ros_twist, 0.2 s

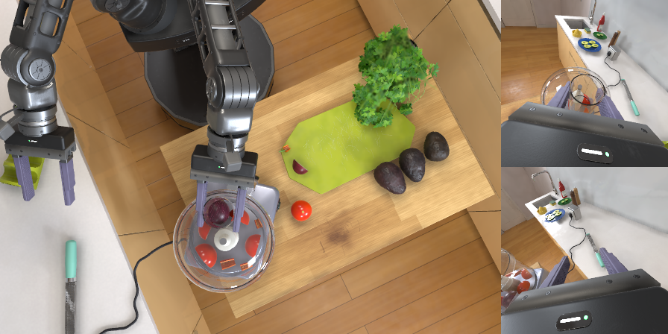R 498 -467 336, 70 -43 -57, -52 -85 0, 70. L 687 -180 370, 68 -45 -58, -55 -84 0, 56. Camera 706 -123 1179, -11 5 -99, 42 91 0

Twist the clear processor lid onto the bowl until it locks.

right_twist: {linear: {x: 0.000, y: 0.000, z: 0.000}, angular: {x: 0.00, y: 0.00, z: 0.00}}
right_gripper: {position: 0.070}
left_twist: {linear: {x: 0.008, y: 0.022, z: 0.001}, angular: {x: 0.00, y: -0.04, z: -0.61}}
left_gripper: {position: 0.047}
